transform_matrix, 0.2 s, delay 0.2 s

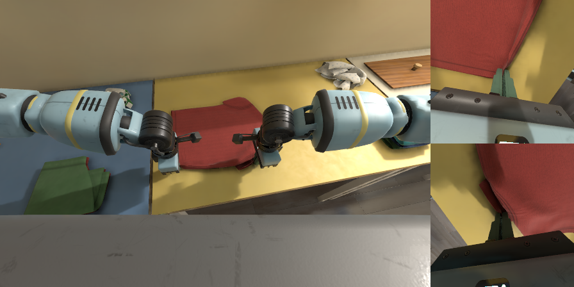R 436 -145 14, 5 0 -100, 99 15 5, 3. L 415 131 14, 3 0 -100, -99 -15 -3, 3. Base. Head 0 58. Camera 189 0 518, 53 0 -85, 0 -100 0
right matrix: -0.147 0.988 0.050 0.436 0.989 0.147 0.002 -0.145 -0.006 0.050 -0.999 0.014; gripper: 0.003
left matrix: 0.145 -0.989 0.033 0.415 -0.989 -0.146 -0.005 0.131 0.010 -0.032 -0.999 0.014; gripper: 0.003
base: 0.000 0.000 0.000
head: 0.000 1.012

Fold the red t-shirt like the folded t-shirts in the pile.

right matrix: -0.146 0.988 0.047 0.438 0.989 0.146 0.002 -0.145 -0.005 0.047 -0.999 0.012; gripper: 0.005
left matrix: 0.147 -0.988 0.034 0.418 -0.989 -0.148 -0.005 0.132 0.010 -0.033 -0.999 0.012; gripper: 0.006
